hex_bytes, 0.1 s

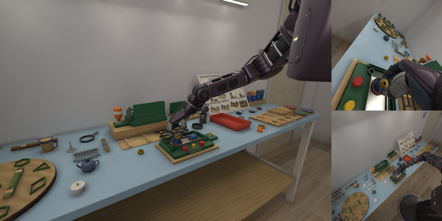R 46 296 605, 1 100 0, -100 1 -8, 16, tips 11 25 104, 20 54 104, 4 53 105, -9 36 47, -18 35 43. Base. Camera 355, 0 29 96, 100 1 0

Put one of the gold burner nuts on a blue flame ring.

7FE7FA7FF8137F2A9EFD3800800800800800800800800800800800800800800800800800800
